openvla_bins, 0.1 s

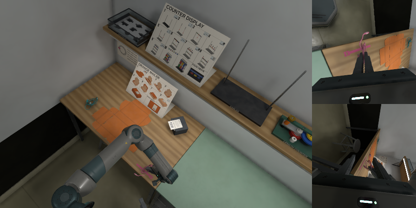R -89 628 1301, -44 -53 72, -4 -79 -61, 70. L -53 449 1420, -54 11 84, -54 -81 -24, 5. Base. Camera 2308, 11 -56 -82

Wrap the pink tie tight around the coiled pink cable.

129 126 131 128 128 128 139 130 131 129 127 129 127 0 128 128 128
